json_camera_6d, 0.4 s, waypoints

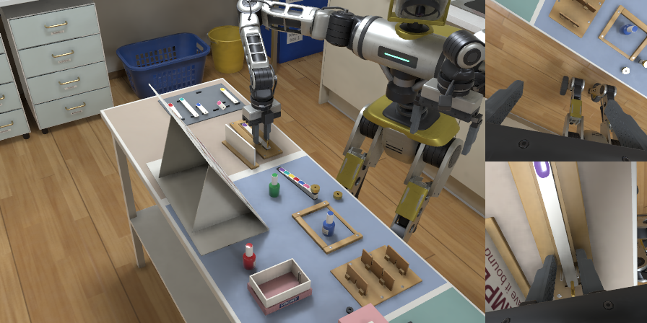R 59 -75 1631, 1 79 61, 87 -31 39, 28. L 432 -52 1133, 1 80 61, -73 -41 54, 110. Base. Camera 950, -1 -80 -61
{"right": {"position": [0.059, -0.075, 1.631], "rotation": [-0.492, -0.528, 0.692, 0.870, -0.307, 0.385], "gripper": 0.028}, "left": {"position": [0.432, -0.052, 1.133], "rotation": [-0.679, 0.449, -0.581, -0.735, -0.406, 0.543], "gripper": 0.110}, "base": [0.000, 0.000, 0.000]}

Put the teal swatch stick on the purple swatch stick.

{"right": {"position": [0.023, -0.124, 1.627], "rotation": [-0.492, -0.527, 0.693, 0.870, -0.306, 0.386], "gripper": 0.028}, "left": {"position": [0.432, -0.052, 1.133], "rotation": [-0.679, 0.449, -0.581, -0.734, -0.406, 0.544], "gripper": 0.110}, "base": [0.000, 0.000, 0.000]}
